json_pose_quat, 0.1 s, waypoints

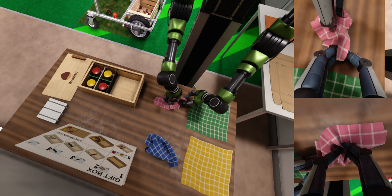R 383 -104 23, 0 0 -100, 0 -100 0, 0, tips 0 -7 146, 12 5 147, -12 5 147. L 345 -14 26, 4 -57 -82, -100 -7 0, 0, tips 0 5 146, 12 -7 148, -12 -5 147. Base. Camera 777 -179 813, -41 -8 -91, -34 94 7
{"right": {"position": [0.383, -0.104, 0.023], "rotation": [0.000, 1.000, 0.001, 0.001], "gripper": 0.000, "thumb": [0.000, -0.007, 0.146], "index": [0.012, 0.005, 0.147], "middle": [-0.012, 0.005, 0.147]}, "left": {"position": [0.345, -0.014, 0.026], "rotation": [0.205, 0.697, -0.650, 0.221], "gripper": 0.000, "thumb": [0.000, 0.005, 0.146], "index": [0.012, -0.007, 0.148], "middle": [-0.012, -0.005, 0.147]}, "base": [0.000, 0.000, 0.000]}

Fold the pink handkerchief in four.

{"right": {"position": [0.383, -0.105, 0.024], "rotation": [0.002, 1.000, 0.003, -0.001], "gripper": 0.033, "thumb": [0.000, -0.026, 0.145], "index": [0.012, 0.024, 0.146], "middle": [-0.012, 0.025, 0.146]}, "left": {"position": [0.345, -0.014, 0.027], "rotation": [0.210, 0.695, -0.650, 0.225], "thumb": [0.000, -0.008, 0.140], "index": [0.012, 0.005, 0.142], "middle": [-0.012, 0.005, 0.143]}}
